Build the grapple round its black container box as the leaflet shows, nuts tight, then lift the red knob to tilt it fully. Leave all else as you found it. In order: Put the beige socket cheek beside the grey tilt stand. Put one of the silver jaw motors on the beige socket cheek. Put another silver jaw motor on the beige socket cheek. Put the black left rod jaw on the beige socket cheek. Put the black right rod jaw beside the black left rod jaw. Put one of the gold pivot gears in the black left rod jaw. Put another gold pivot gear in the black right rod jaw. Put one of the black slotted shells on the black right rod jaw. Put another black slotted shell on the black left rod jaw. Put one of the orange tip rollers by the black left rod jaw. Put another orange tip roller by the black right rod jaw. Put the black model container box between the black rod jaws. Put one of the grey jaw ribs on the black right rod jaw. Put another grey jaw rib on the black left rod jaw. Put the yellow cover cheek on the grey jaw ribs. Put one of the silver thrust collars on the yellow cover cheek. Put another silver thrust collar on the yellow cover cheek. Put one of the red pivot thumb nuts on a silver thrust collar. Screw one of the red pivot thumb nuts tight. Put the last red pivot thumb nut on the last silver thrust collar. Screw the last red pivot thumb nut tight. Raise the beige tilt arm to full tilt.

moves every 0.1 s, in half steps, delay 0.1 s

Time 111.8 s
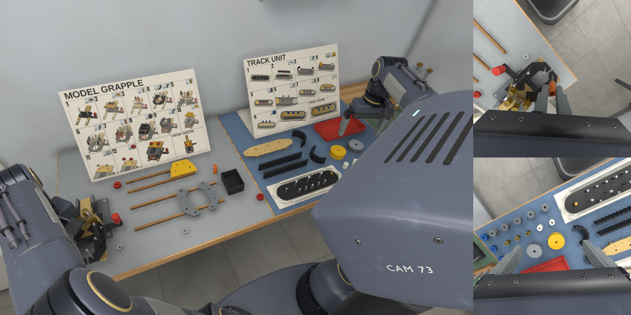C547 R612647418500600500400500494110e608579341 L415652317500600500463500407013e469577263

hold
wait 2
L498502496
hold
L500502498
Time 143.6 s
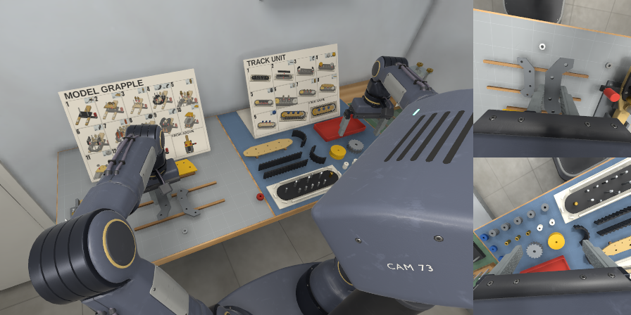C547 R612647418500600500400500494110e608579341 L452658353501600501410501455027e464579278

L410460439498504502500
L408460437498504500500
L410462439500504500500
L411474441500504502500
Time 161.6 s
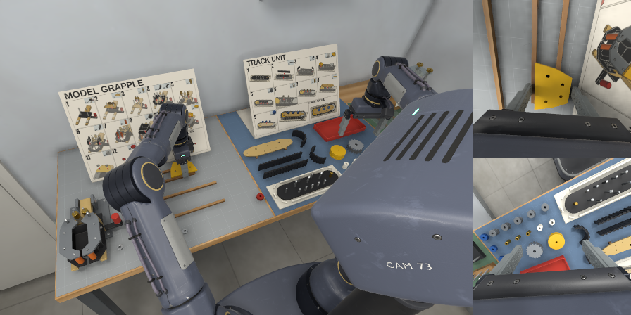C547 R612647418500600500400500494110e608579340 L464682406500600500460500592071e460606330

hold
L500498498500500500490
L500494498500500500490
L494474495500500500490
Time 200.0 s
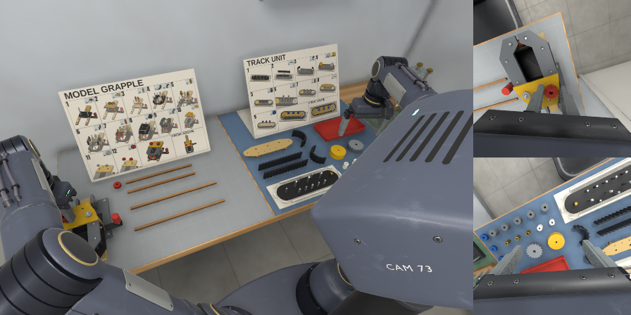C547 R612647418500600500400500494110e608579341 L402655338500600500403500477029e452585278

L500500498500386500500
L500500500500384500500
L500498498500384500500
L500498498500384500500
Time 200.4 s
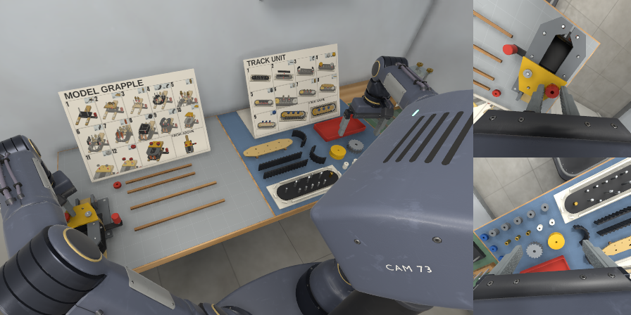C547 R612647418500600500400500494110e608579341 L402655338500600500455500411029e454584280

L502498498500384500500
L502500498500386500500
L502500498500382500500
L500498498500382500500
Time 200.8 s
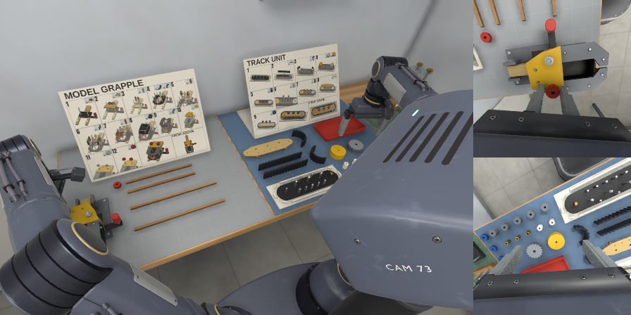C547 R612647418500600500400500494110e608579341 L402655338500600500540500409029e455583281

L500498498500382500500
L500498498500386500500
L502498498502386500500
L502500498500386500500
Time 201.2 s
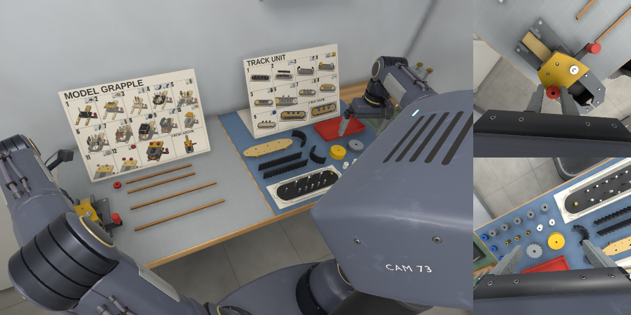C547 R612647418500600500400500494110e608579341 L402655338500600500597500474029e457583283

L500500498500386500500
L500498500500398500500
L500498498500408500500
L500498498500426500471
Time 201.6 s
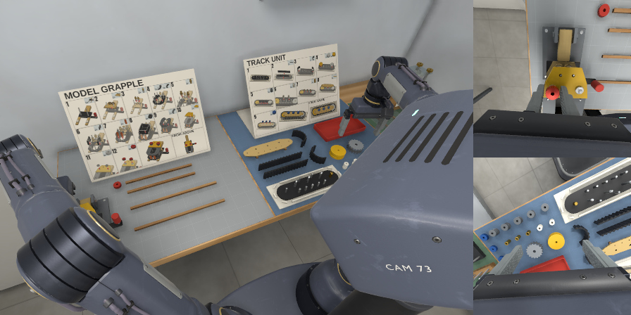C547 R612647418500600500400500494110e608579341 L402655338500600500583500556029e459582285

L500498498500462502500
L502498498500490502500
hold
L500500496500518500500
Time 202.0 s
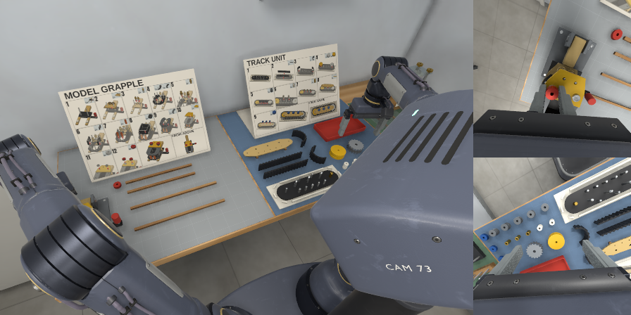C547 R612647418500600500400500494110e608579341 L402655338500600500576500565022e459582285

L500500496500564500500
L500500496500600500500
L500500496500616500500
L500500496500614500500
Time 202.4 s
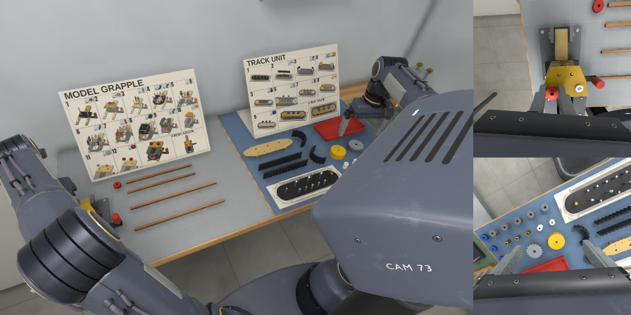C547 R612647418500600500400500494110e608579340 L403655338500600500600500495022e458582284

L498500496500616500500
L498500496500618500500
L496500496500616500500
L496500498500614500500
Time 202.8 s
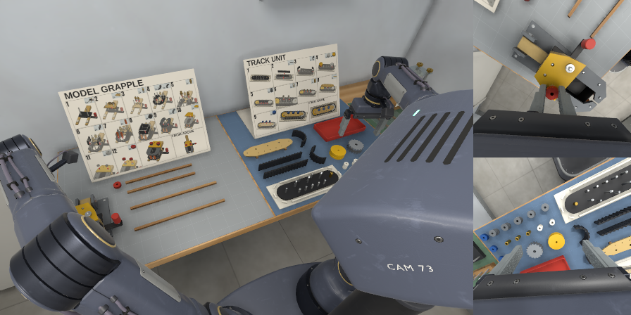C547 R612647418500600500400500494110e608579341 L403655338500600500568500427022e457583282

L496500498500616500500
L494500497500618500500
L494500497500616500500
L494500499502616502500
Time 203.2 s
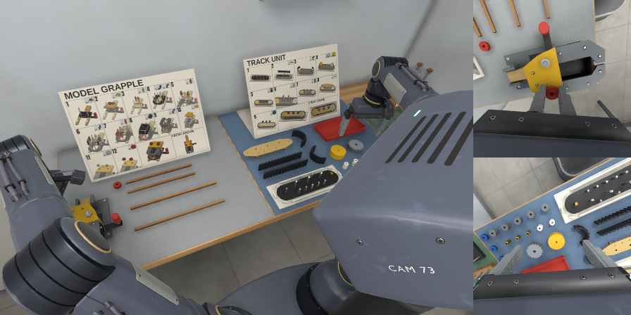C547 R612647418500600500400500494110e608579341 L403655337501600499487500401022e455584281

L494500499502614502500
L494500501502618502500
L496500502502616500500
L496500502502616500500
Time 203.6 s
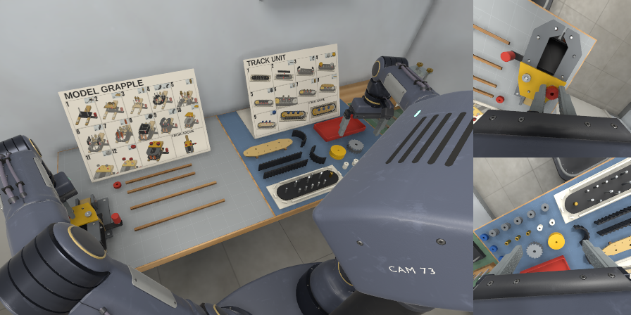C547 R612647418500600500400500494110e608579341 L403655337500600499410500456022e454584280

L496500504502618500500
L498500504502614500500
L498500504502614500500
L500500504502616498500
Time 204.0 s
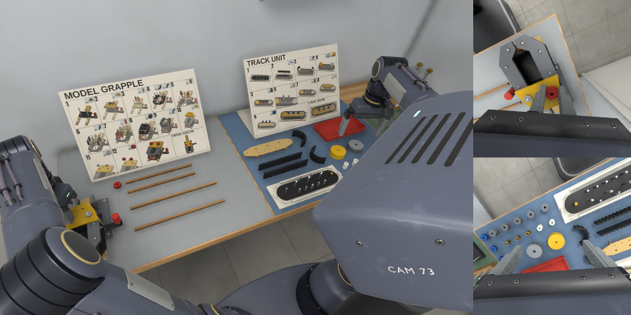C547 R612647418500600500400500494110e608579341 L402655337500600499408500540022e452585279

L500500504502616498500e487508489
L500500504502618498500
L502500502502616498500
L502500502502618500500
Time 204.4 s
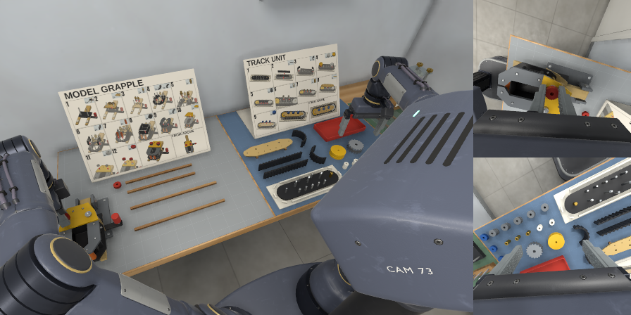C547 R612647418500600500400500494110e608579341 L402655337500600499463501593022e450586277

L502500502502616500500
L502500500502614498500
L502500500502616498500
L502500500502598500500
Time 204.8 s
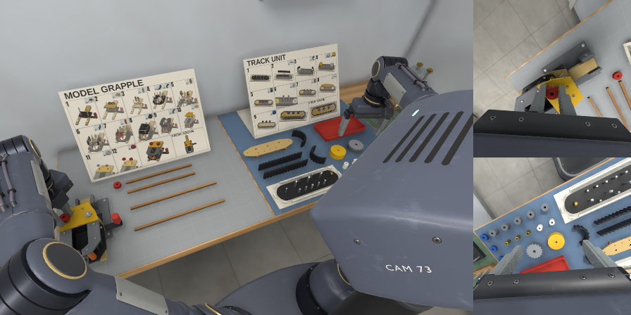C547 R612647418500600500400500494110e608579341 L402655338500600500555500583022e449587275

L502500498502552500500
hold
L502500498500502500500
hold
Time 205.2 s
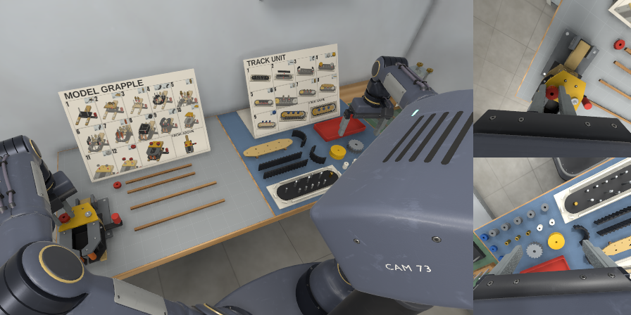C547 R612647418500600500400500494110e608579341 L402655338500600500567500574022e448587275

hold
L502500498500500500510
L502500498500500500507
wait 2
L500498498
hold
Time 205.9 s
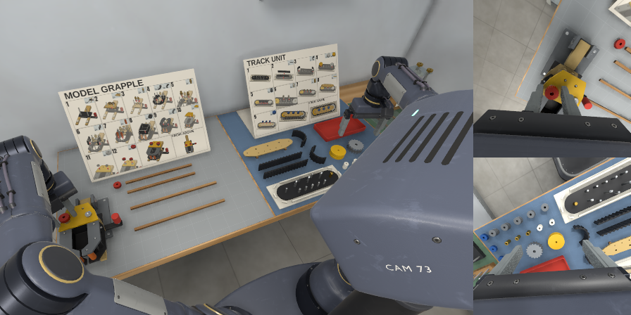C547 R612647418500600500400500494110e608579341 L402655338500600500567500574029e448587275

L500498498500482500500
L500498498500438500500
L500498498500400500500
L502498498500390500500
